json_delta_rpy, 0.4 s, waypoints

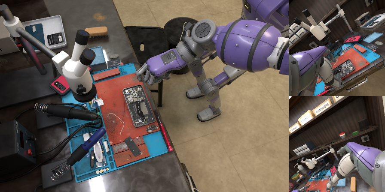R 546 -156 328, 21 85 -47, 98 -17 13, 96, tips 15 -12 123, 21 106 124, 4 106 125, -13 107 122. L 531 226 93, 24 2 -97, -97 0 -24, 28, tips 15 -17 108, 16 -77 109, 6 -44 74, -10 -40 66. Camera 692 598 676, -18 -48 -86, -95 32 1

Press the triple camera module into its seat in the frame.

{"right": {"position": {"x": 0.1, "y": -0.1, "z": -0.1}, "rotation": {"roll": 0.0, "pitch": 0.0, "yaw": 0.1}}, "left": {"position": {"x": 46.5, "y": 22.9, "z": -34.8}, "rotation": {"roll": -0.4, "pitch": 16.1, "yaw": -0.1}, "grip": 0.35, "thumb": {"thumb_x": -0.6, "thumb_y": 3.5, "thumb_z": 1.6}, "index": {"index_x": -0.9, "index_y": -3.2, "index_z": 2.0}, "middle": {"middle_x": -0.3, "middle_y": 0.0, "middle_z": 0.6}, "ring": {"ring_x": 0.0, "ring_y": 0.0, "ring_z": 0.1}}}
